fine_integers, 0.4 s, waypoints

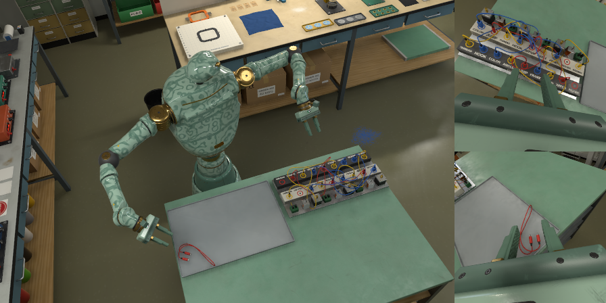R 537 -485 194, 61 54 -57, 66 -75 -1, 40. L 460 387 240, 70 -7 -71, -9 -100 1, 40. Base. Camera 1367 -541 1640, -58 28 -77, 53 84 -9
53658,-48452,19411,-23682,-8777,-12277,3983,45963,38671,24033,28617,-1287,11826,3982,0,0,0

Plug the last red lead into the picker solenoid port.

55910,-46837,7060,-23558,-8832,-12285,3983,45983,38649,24046,28620,-1287,11823,3982,0,-1,-1
